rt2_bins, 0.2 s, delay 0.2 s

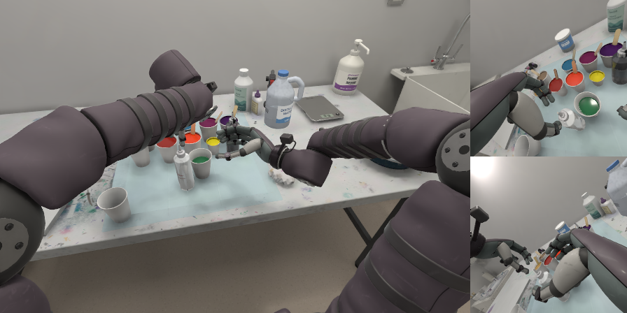R 545 -193 211, 37 92 -14, 93 -37 6, 72, tips 15 -1 140, 21 85 141, 4 85 140, -12 86 136, -27 89 121. L 624 -88 211, 0 -1 -100, -98 -22 1, 40, tips 15 -14 140, 24 -69 140, 6 -69 140, -9 -32 70, -22 -31 63. Camera 50 -34 625, 69 -28 -66, -38 -93 0

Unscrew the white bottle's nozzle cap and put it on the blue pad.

0 128 128 128 128 128 128 94 128 128 128 128 128 128 128 128 128 128 128 128 128 128 128 128 128 128 127 127 58 165 128 128 128 128 128 128 128 128 128 128 128 128 128 128 128
